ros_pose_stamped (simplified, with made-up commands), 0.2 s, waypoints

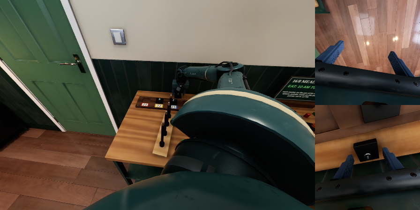R 370 -722 33, 14 -21 -97, 85 52 1, 70. L 291 439 221, 0 0 -100, -12 99 0, 110. Base. Head -53 40. Camera 80 -68 501, 46 -61 -64, -80 -60 0
right_pose: {position: {x: 0.3700, y: -0.7225, z: 0.0325}, orientation: {x: 0.487, y: 0.864, z: -0.059, w: 0.115}}
right_gripper: {position: 0.0704}
left_pose: {position: {x: 0.2913, y: 0.4385, z: 0.2206}, orientation: {x: -0.059, y: 0.998, z: 0.002, w: 0.002}}
left_gripper: {position: 0.1100}
base: {forward: 0.0000, left: 0.0000, turn_left: 0.000}
head: {pan: -0.924, tilt: 0.699}

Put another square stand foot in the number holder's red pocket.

right_pose: {position: {x: 0.3700, y: -0.7225, z: 0.0225}, orientation: {x: 0.487, y: 0.864, z: -0.059, w: 0.116}}
